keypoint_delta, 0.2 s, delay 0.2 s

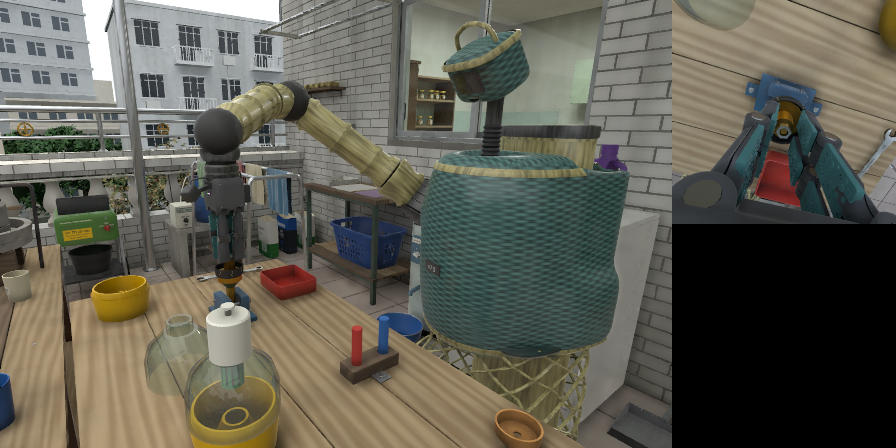R -216 245 741, 1 100 0, -58 0 81, 22. Camera 390, 0 25 97, 100 0 0

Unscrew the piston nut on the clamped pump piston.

R500499499466501495536500508
